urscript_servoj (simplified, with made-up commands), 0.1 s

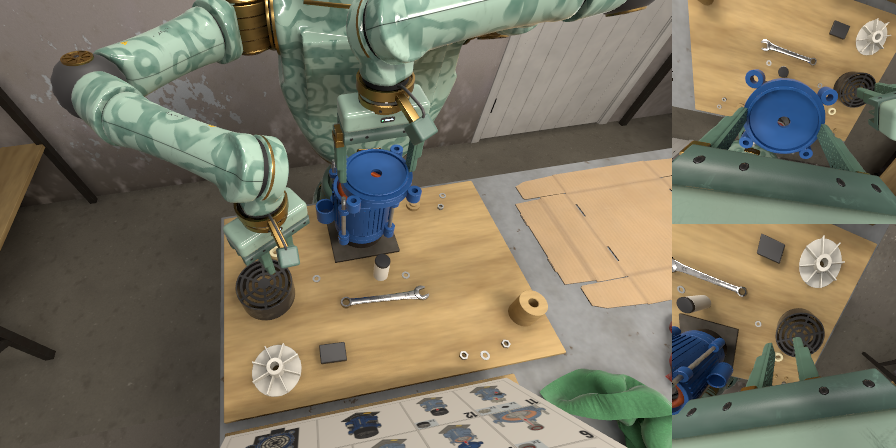R joints 107 42 -96 102 -119 107 -12, 500 -196 980, 0 0 -100, 60 -80 0, 27. L joints 130 7 -100 94 -91 100 -121, 416 -31 1092, 1 0 -100, 13 -99 0, 98. Torso joints 286. Base. Camera 800 -112 1483, -59 2 -81, 7 100 -2
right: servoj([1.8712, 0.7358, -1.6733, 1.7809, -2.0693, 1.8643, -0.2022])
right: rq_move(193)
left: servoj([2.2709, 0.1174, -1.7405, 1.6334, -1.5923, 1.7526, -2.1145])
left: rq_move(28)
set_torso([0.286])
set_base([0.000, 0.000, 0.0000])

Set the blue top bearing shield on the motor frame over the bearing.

right: servoj([1.8714, 0.7357, -1.6733, 1.7818, -2.0700, 1.8642, -0.2013])
left: servoj([2.2640, 0.1155, -1.7242, 1.6800, -1.5901, 1.7383, -2.0571])
left: rq_move(55)
set_base([0.000, 0.000, -0.0004])
